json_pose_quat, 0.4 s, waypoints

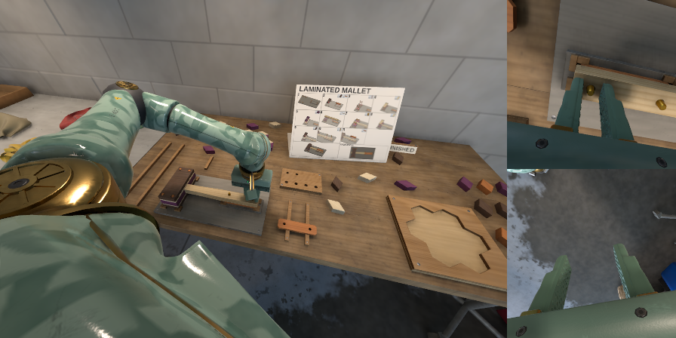R 371 -416 147, 0 0 -100, 100 0 0, 48. L 372 286 65, 1 1 -100, -49 87 0, 19. Base. Camera 119 54 554, 52 46 -72, 67 -75 0
{"right": {"position": [0.371, -0.416, 0.147], "rotation": [0.001, 0.707, 0.707, -0.002], "gripper": 0.048}, "left": {"position": [0.372, 0.286, 0.065], "rotation": [0.004, -0.251, 0.968, 0.002], "gripper": 0.019}, "base": [0.000, 0.000, 0.000]}

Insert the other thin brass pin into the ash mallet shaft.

{"right": {"position": [0.372, -0.416, 0.147]}, "left": {"position": [0.374, 0.283, 0.094], "rotation": [0.008, -0.243, 0.970, 0.005], "gripper": 0.020}}
